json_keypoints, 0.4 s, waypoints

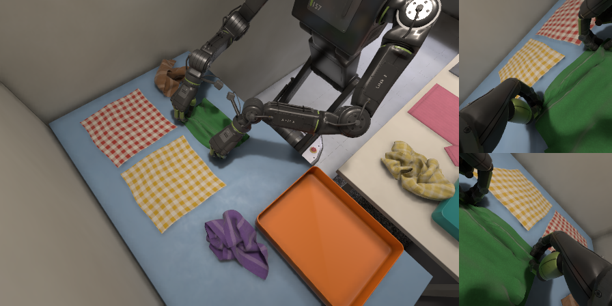R 579 -162 13, 1 0 -100, 98 18 1, 6, tips 16 40 121, 23 62 124, 6 61 123, -10 40 63, -21 39 57. L 579 38 14, 0 0 -100, -98 18 0, 0, tips 16 -46 121, 24 -53 124, 6 -53 124, -10 -43 56, -22 -42 51. Base. Camera 869 363 830, -34 -32 -88, -76 65 5
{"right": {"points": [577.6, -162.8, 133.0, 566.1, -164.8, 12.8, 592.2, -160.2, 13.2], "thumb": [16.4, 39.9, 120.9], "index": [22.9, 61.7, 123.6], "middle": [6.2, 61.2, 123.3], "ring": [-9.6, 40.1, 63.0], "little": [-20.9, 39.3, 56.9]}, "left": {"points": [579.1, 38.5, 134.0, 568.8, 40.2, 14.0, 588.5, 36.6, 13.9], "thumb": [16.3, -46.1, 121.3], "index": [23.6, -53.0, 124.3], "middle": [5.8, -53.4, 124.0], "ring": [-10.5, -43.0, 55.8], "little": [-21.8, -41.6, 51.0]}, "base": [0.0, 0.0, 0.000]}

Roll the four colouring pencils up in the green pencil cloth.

{"right": {"points": [572.3, -164.5, 132.7, 563.6, -165.9, 12.6, 583.3, -162.4, 12.8], "thumb": [16.7, 46.8, 119.8], "index": [22.6, 56.2, 123.5], "middle": [6.2, 55.7, 122.3], "ring": [-9.7, 40.3, 58.1], "little": [-20.8, 40.1, 53.2]}, "left": {"points": [579.0, 38.4, 133.6, 568.7, 40.1, 13.7, 588.4, 36.6, 13.6], "thumb": [17.2, -52.3, 118.8], "index": [22.3, -49.0, 122.3], "middle": [5.4, -49.3, 121.6], "ring": [-10.3, -42.7, 55.7], "little": [-21.4, -41.6, 51.1]}, "base": [0.1, 0.0, 0.000]}
